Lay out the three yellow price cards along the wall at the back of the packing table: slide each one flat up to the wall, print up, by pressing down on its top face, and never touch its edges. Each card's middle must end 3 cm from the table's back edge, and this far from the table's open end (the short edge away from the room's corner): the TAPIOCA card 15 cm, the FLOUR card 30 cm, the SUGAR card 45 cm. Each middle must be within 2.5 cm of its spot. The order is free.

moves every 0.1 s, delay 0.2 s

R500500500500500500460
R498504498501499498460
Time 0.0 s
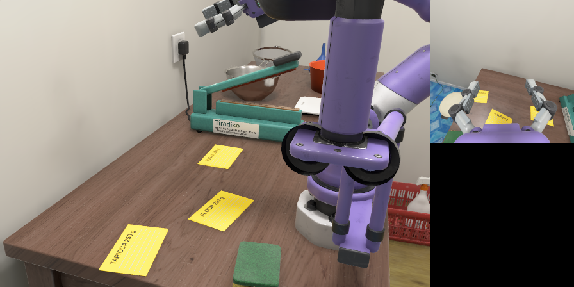C523 R496519425411542515510486599082

R494511495503496495460
R488525490505493491500
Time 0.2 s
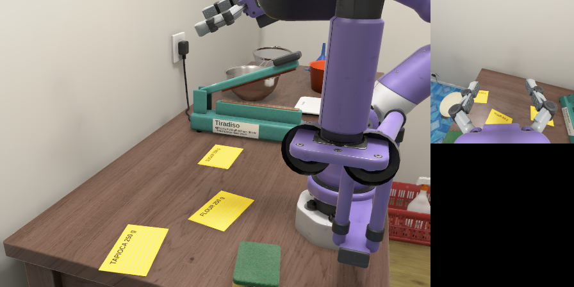C523 R495521424411544514508485598082

R481540484506489486500
R478551480507487483460
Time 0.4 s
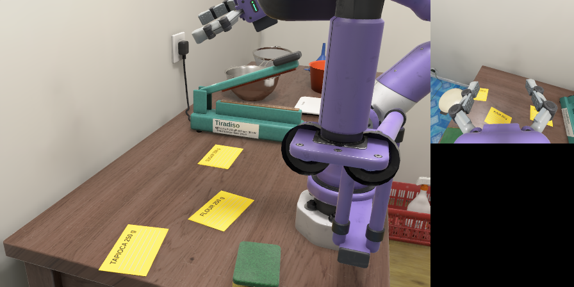C523 R493525423413548512503481598079

R479556479507487483460
R481557478507487484460
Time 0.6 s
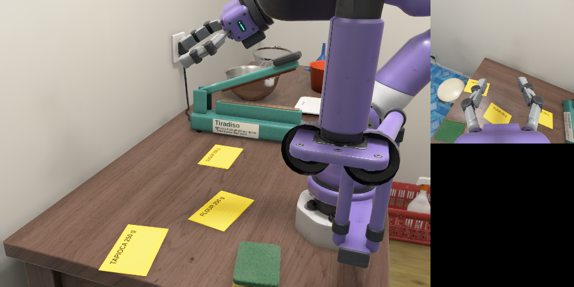C523 R487539417421561505488476596041

R482558478506487485460
R483558478506488487500
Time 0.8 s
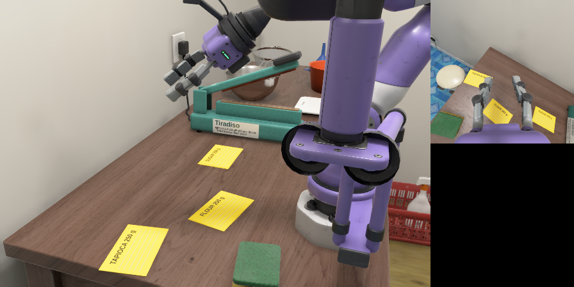C523 R483549414427568503479473594026

R484558479505488489500
R484559479505487490500
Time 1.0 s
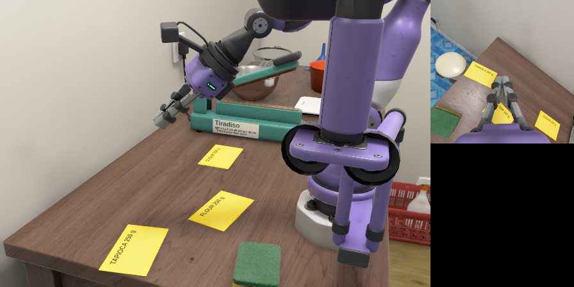C523 R479561409434575500467472590000

R485559479506487491500
R486554481506488493500
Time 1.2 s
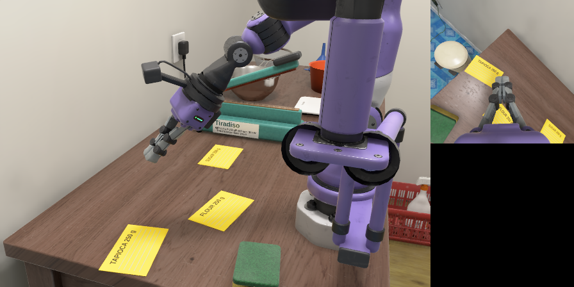C523 R476575405441580497457471585000

R488548484505489496500
R491537488503491498500
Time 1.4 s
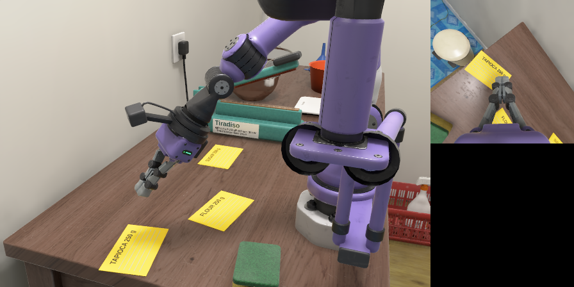C523 R472587400446584496447470580000

R494523493502494499500
R496512496
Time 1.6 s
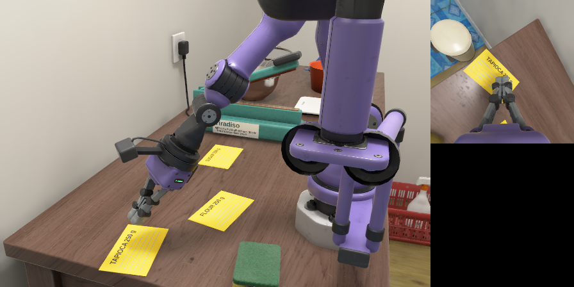C523 R470597397448585494441469574000

hold
hold
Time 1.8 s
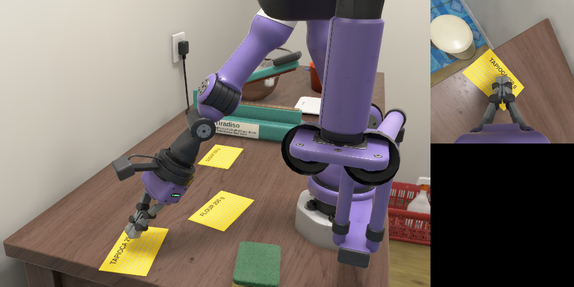C523 R470599397448585494440468573000

R500500500501500500500
R501506500501499499500
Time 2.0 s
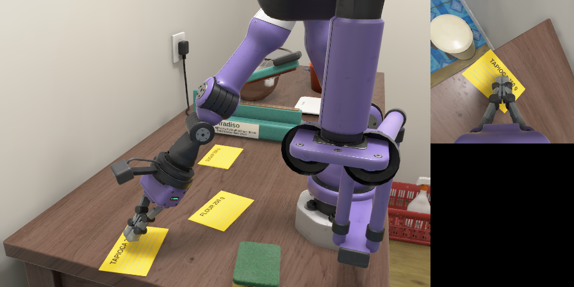C523 R469599397448585494440468573000

R502511501501499498500
R501511501
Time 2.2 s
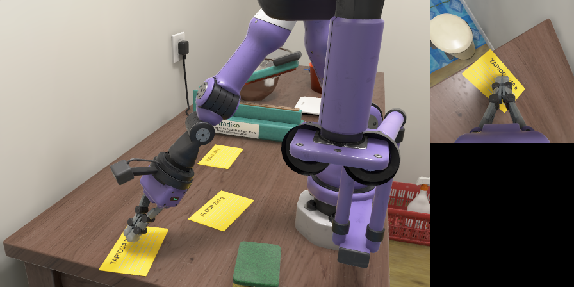C523 R470600396449586495439468573000

R500508501501500500500
R497504503
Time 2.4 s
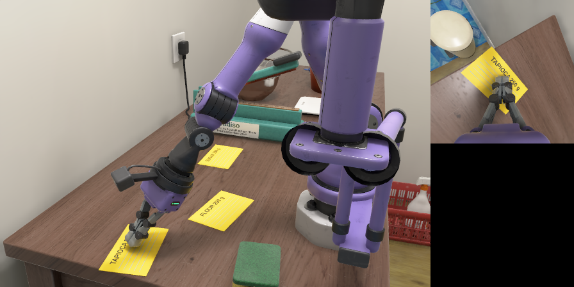C523 R470602397450586495438468572000

R493503508501501500500
R486503515501503501500
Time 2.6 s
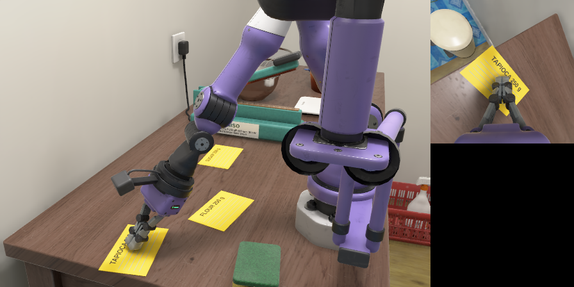C523 R469603397449586495438468572000

R479502521501504501500
R475502526502504502500
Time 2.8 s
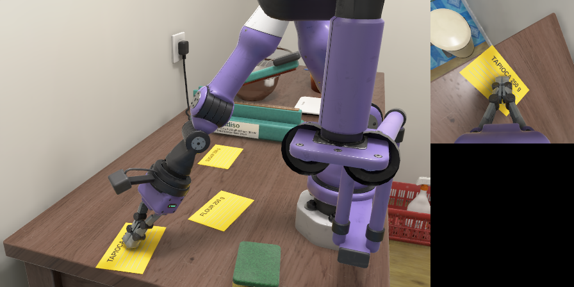C523 R467603400449586497440467573000

R473502529502504503500
R472503530502504503500
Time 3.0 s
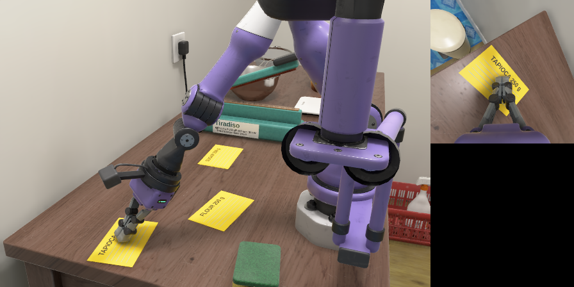C523 R461603405448585499442466574000

R472503530502503503500
R472503530502503504500
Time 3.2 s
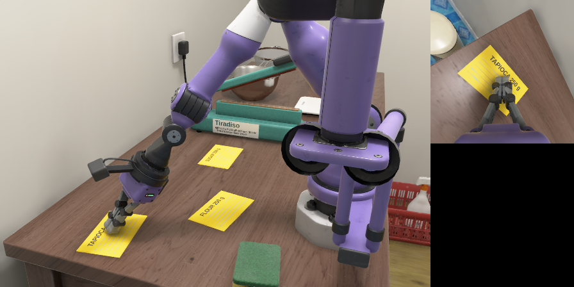C523 R454603413446584502446463576000

R472502530502503504500
R472502530503503504500
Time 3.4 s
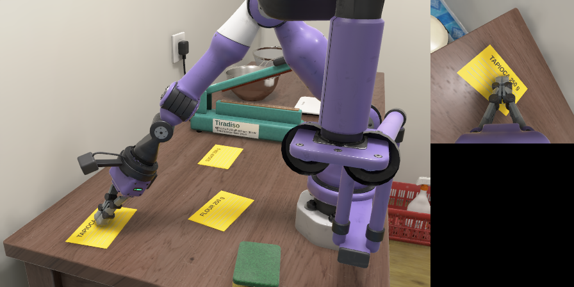C523 R449603417444583503448462576000

R472503529503503504500
R475503526502502504500
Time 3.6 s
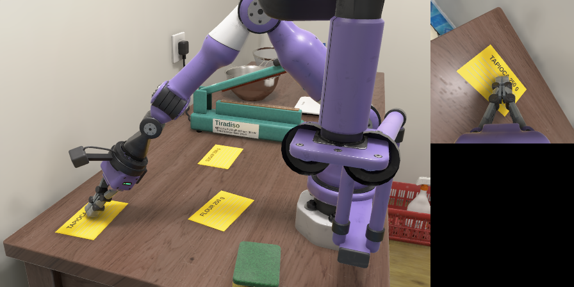C523 R442603425441581506451458576000

R479503523501501504500
R484503518501501503500
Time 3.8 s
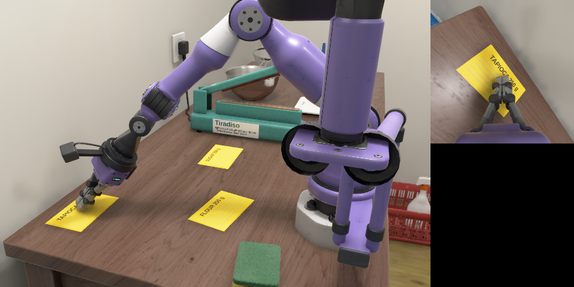C523 R438603429440579507452457577000

R490503511502501502500
R495503505
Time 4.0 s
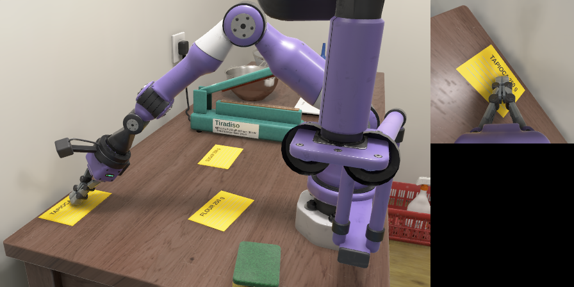C523 R434603433438578508454455577000

hold
R500503501
